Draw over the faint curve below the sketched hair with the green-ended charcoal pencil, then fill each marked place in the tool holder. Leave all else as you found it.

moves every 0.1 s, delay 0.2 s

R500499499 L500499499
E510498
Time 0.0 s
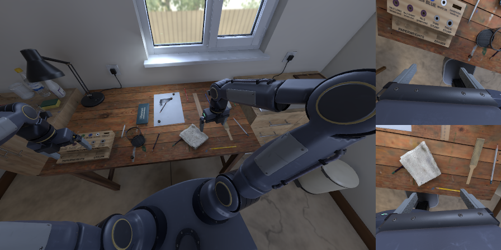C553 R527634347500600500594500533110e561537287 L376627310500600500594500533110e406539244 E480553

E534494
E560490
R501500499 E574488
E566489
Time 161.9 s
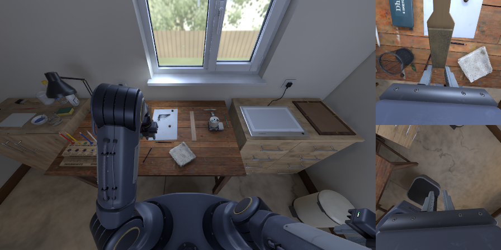C550 R613630249500600500564500424022e545536232 L443662359500600498600500500031e459549305 E500550

L559504492487501500500
L559504492487500500500e531521508
L559505492487500499500e529524509
L559508492487500499500e526528512
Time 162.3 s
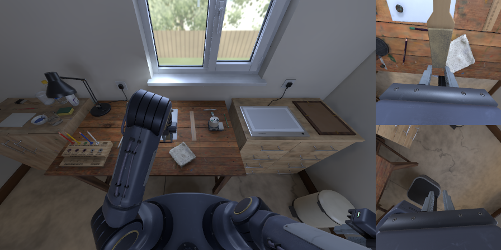C550 R613630249500600500564500424022e545536231 L469664356499598479600501499031e473556307 E500550

L556513493487500499500e523531514
L553521494488500499500e522536516
L549527494490499499500e520540516
L548531494490499499500
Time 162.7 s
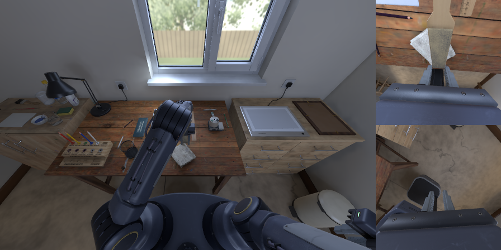C550 R613630249500600500564500424022e545536231 L495669353499591460600501499031e485568312 E500550

L546532495491500499500
L539532496492500500500
L529532497494500500500
L515528498
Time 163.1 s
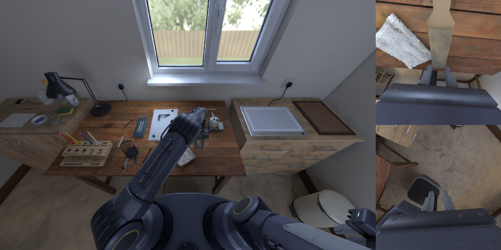C550 R613630249500600500564500424022e545536231 L513680351499585448600501499031e493588319 E500550

L506524499
L501517500500499499500
L499511500
hold
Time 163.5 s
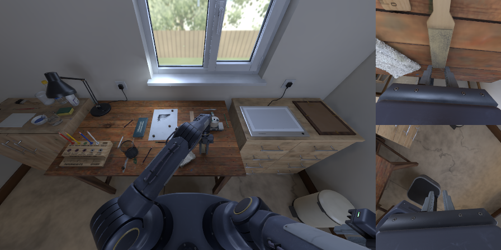C550 R613630249500600500564500424022e545536231 L522694350499582443600501499031e495603322 E500550

hold
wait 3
L498499500
L497500500
L498500499
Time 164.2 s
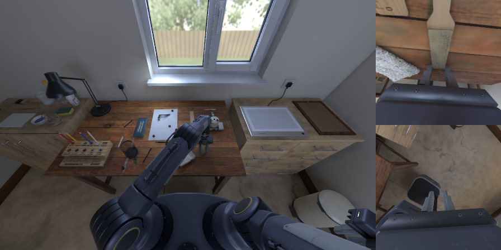C550 R613630249500600500564500424022e545536231 L522696350500582442600500499031e495606323 E500550

hold
hold
L499499499500500500515
hold
hold
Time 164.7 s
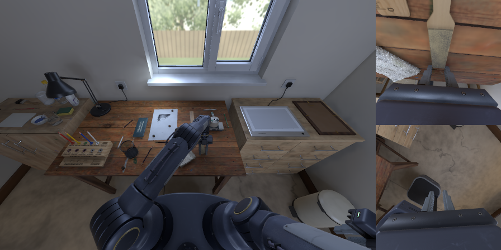C550 R613630249500600500564500424022e545536231 L521696350500582443600500499031e494606323 E500550

hold
hold
hold
L499497514505500500500
L499494528509500500500
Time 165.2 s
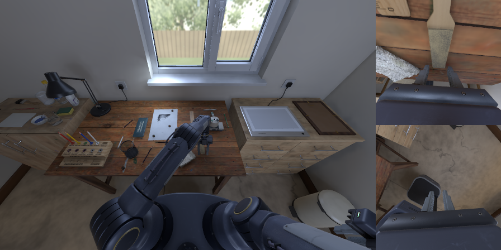C550 R613630249500600500564500424022e545536231 L521696350499582442600500499046e494606323 E500550

L499494533510500500503
L499496529509500500500
L500499520507500500500
L500503511505500500500
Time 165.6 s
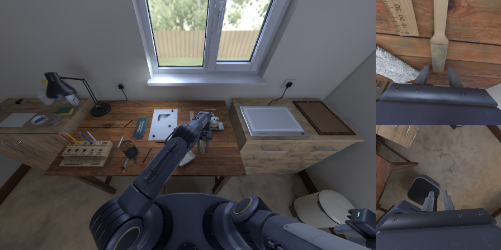C550 R613630249500600500564500424022e545536231 L521694360499587451600500499046e493607325 E500550

L499505503
L499506499501500499496
hold
hold
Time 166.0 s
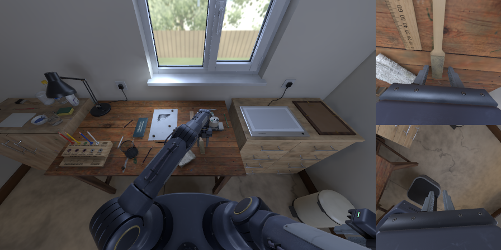C550 R613630249500600500564500424022e545536231 L521695366499591458600501499049e492610326 E500550

hold
hold
L499499499500500500460
L499499499500500500460
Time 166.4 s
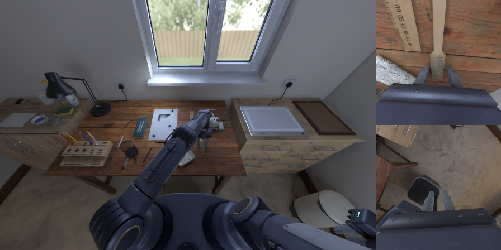C550 R613630249500600500564500424022e545536231 L521696366500591458600500499045e492610326 E500550

L499499499500500500468
hold
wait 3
L497488499
L493476499501500500500e503477495
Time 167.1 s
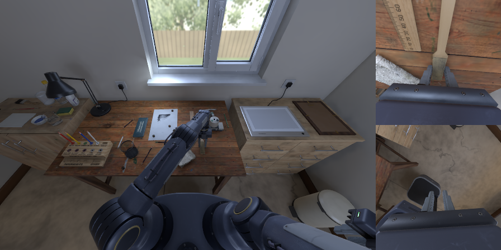C550 R613630249500600500564500424022e545536231 L521696365500591458600500499031e492610326 E500550

L481472498504500500500
L466475497506500500500
L453477496509500500500
L444481496511500501500
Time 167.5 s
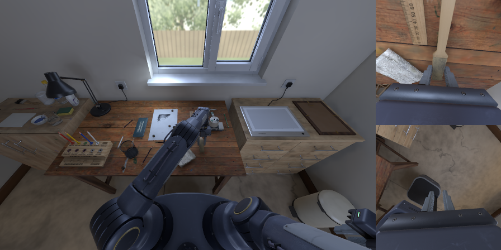C550 R613630249500600500564500424022e545536231 L518689365500592460600500500031e493600323 E500550

L441482495511501501500e486454484
L440483495511501500500e483459485
L440483495511500500500
L439482495511500501500
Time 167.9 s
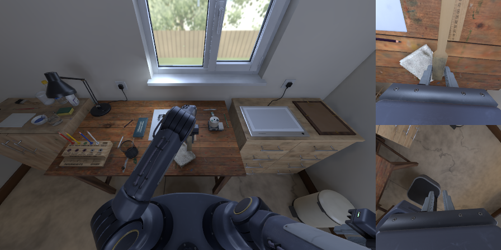C550 R613630249500600500564500424022e545536231 L495680364500597474600500499031e487577317 E500550

L441482495511500501500
L441483495511500500500
L441483495511500500500
L441482496511500501500e467477486
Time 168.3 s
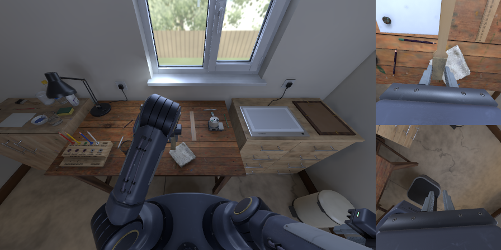C550 R613630249500600500564500424022e546536232 L470673363500600491600500499031e476561311 E500550

L441482496511499501500e466480485
L441482495511499500500e461481484
L440481495511500500500
L442481496511500500500
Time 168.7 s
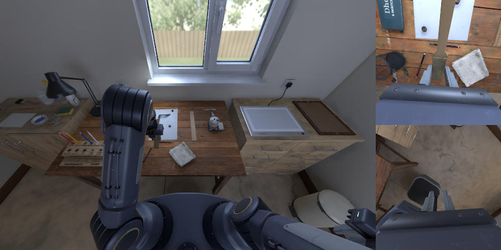C550 R613630249500600500564500424022e546536232 L444665361500600508600500499031e460550305 E500550

L440481496511500501500
L441482495511500501500
L441482495511500500500
L443484496511500500500
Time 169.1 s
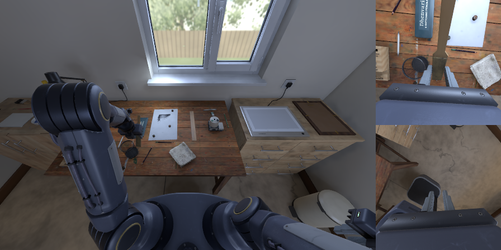C550 R613630249500600500564500424022e546536232 L419657360500597525600500499031e440543297 E500550

L441490497512500500500
L443499498513500500500e462508490
L447509499513500500500e463513498
L452516500513500501500e462518501
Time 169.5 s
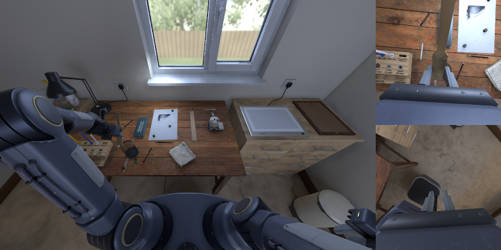C550 R613630249500600500564500424022e546536232 L394651358501591540600500499031e422542287 E500550

L450521500513499501500
L448522500514500500500
L452523504515500500500
L463521509514500501500
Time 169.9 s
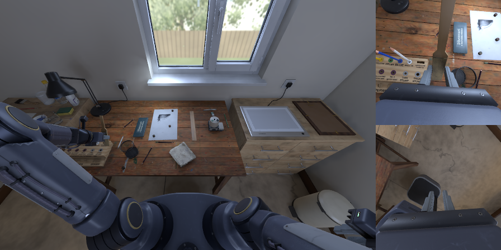C550 R613630249500600500564500424022e546536232 L372657359500582557600500500031e405550287 E500550

L478517513511500501500
L491514516509500500500
L499509515506500500500
L501505510504500500500
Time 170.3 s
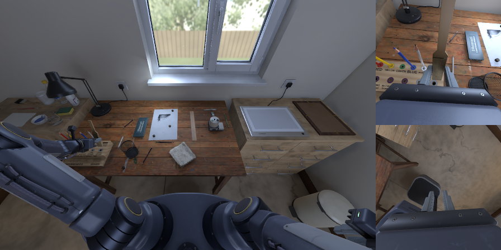C550 R614630249500600500564500424022e546536232 L355666362500570572600500500031e390563288 E500550

L501502505
hold
hold
L501500500
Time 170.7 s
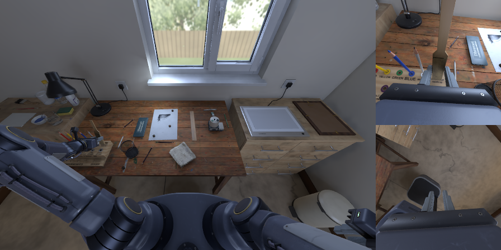C550 R613630249500600500564500424022e546536232 L355669367500565576600500500031e386568290 E500550

hold
L501499500
hold
hold
hold
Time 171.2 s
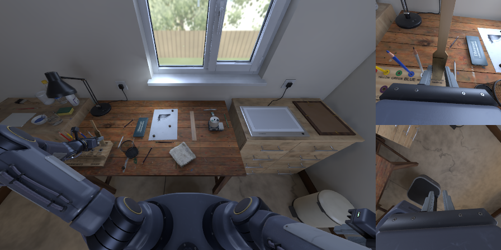C550 R613630249500600500564500424022e546536232 L355670367500565576600500500031e386568290 E500550

hold
L503502506501500506500
L505504512501500511500
L504505508499500508500
L502503502499500503500
L501502500
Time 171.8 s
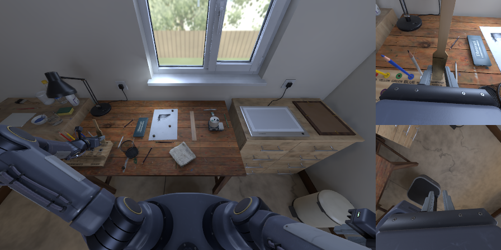C550 R613630249500600500564500424022e546536232 L356671370495564577600508500031e386568291 E500550

L502501501
L503500501
L502499501501500499500
L500499499503500497500
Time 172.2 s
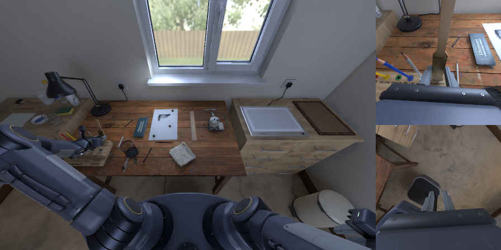C550 R613630249500600500564500424022e546536232 L356672371494564576599511500031e386569291 E500550

L498500496506501494500
L496501495508501493500
L496502495508500494500
L498501496506500497500
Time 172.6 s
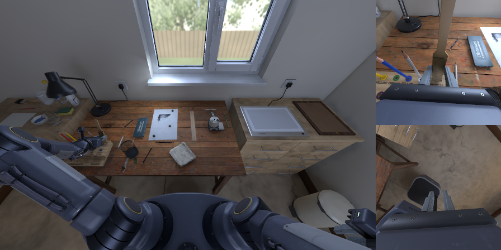C550 R613630249500600500564500424022e546536232 L357672371496562578600507500031e384571291 E500550

L500500498
hold
hold
hold
